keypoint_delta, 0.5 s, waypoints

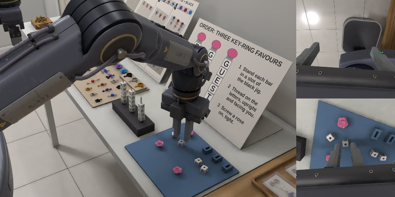R 92 569 677, -1 100 0, 82 1 -58, 20. L -341 385 802, 0 100 0, 42 0 -91, 110. Base. Camera 615, 0 56 83, 100 0 0

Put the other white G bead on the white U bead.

R498523501501501499501501499 L500500500
